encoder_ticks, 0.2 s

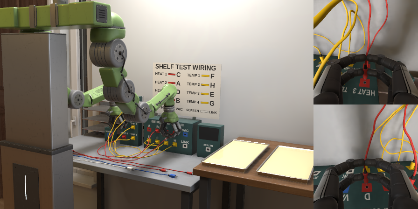R joints 2 24 14 70 135 126 47, 617 -212 901, 12 0 -99, 5 100 1, 0, tips 19 -8 130, 18 5 130, -18 10 129, -18 -11 129. L joints -5 16 38 49 145 117 57, 621 130 903, 13 -9 -99, 0 100 -9, 0, tips 19 8 131, 18 -6 130, -18 -11 129, -18 10 129. Torso joints 766. Base. Camera -1042 -1033 1351, 87 47 -14, 48 -88 1
2067,2326,2210,2844,3589,3487,2578,0,19,-8,130,18,5,130,-18,10,129,-18,-11,129,1991,2227,2479,2610,3703,3377,2695,0,19,8,131,18,-6,130,-18,-11,129,-18,10,129,766,0,0,2048

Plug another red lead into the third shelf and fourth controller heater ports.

2065,2351,2196,2820,3600,3469,2593,0,19,2,124,18,-9,121,-18,-2,122,-18,1,122,1991,2258,2457,2589,3712,3360,2703,0,19,-1,124,18,8,121,-18,2,121,-18,-3,121,766,0,0,2048
